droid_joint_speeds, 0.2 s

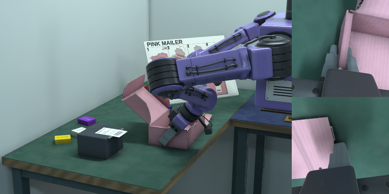R joints 92 65 64 112 -75 -81 70, 439 -286 26, 0 0 -100, 3 -100 0, 0. L joints 83 31 62 122 -124 -93 139, 442 70 24, 62 1 -78, 2 -100 0, 14. Torso joints 805. Base. Camera -124 1537 632, 38 -88 -28, -92 -40 -1

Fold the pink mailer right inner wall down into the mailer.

[0.12, 0.00, 0.01, 0.08, 0.11, -0.12, 0.10, 1.00, 0.00, 0.00, 0.00, 0.00, 0.00, 0.00, 0.00, 0.89, 0.000, 0.000, 0.000, 0.00]
